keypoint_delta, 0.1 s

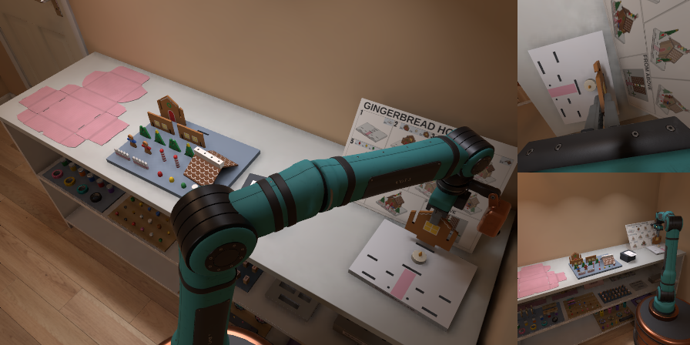R 401 815 612, 0 100 0, 62 0 78, 5. Camera 959, -3 72 69, 100 5 0

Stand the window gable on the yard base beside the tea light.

R506512497503499504497499496
